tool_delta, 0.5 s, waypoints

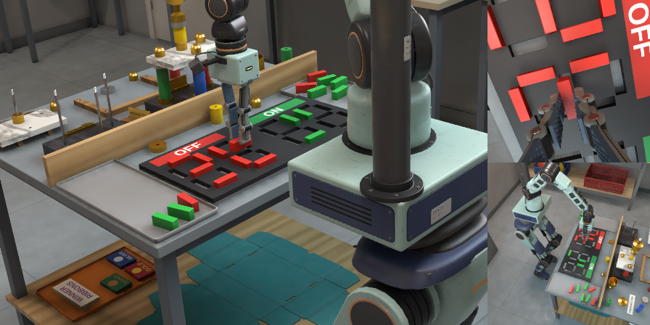R -65 681 1564, 0 100 0, -68 0 74, 15. Base. Camera 750, -4 43 90, 100 8 0

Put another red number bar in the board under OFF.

R500501509500500501494 B500500500
